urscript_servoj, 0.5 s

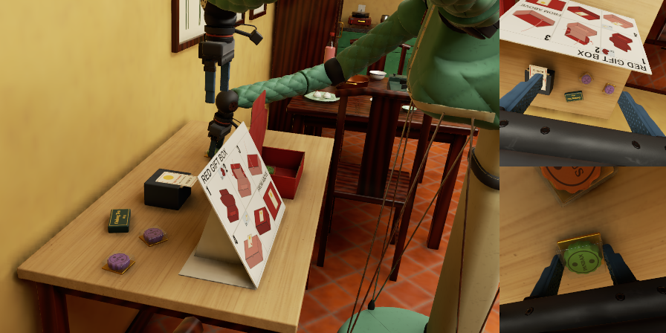R joints 42 34 -64 87 42 -76 56, 808 -189 22, 20 -3 -98, 14 99 0, 57. L joints 120 66 -128 121 95 -75 50, 646 377 407, 0 0 -100, 0 100 0, 110. Torso joints 876. Base. Camera 341 1454 696, 18 -90 -39, -97 -22 6
servoj([0.7316, 0.5975, -1.1163, 1.5241, 0.7293, -1.3340, 0.9732]) # right
rq_move(123) # right
servoj([2.0865, 1.1474, -2.2347, 2.1077, 1.6496, -1.3035, 0.8812]) # left
rq_move(0) # left
set_torso([0.876])
set_base([0.000, 0.000, 0.0000])

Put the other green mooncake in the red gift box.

servoj([0.7621, 0.6865, -1.0745, 1.6832, 0.7965, -1.4335, 0.9868]) # right
rq_move(153) # right
servoj([2.0839, 1.1471, -2.2361, 2.1082, 1.6465, -1.3006, 0.8825]) # left
set_torso([0.879])
set_base([0.000, 0.000, 0.0002])
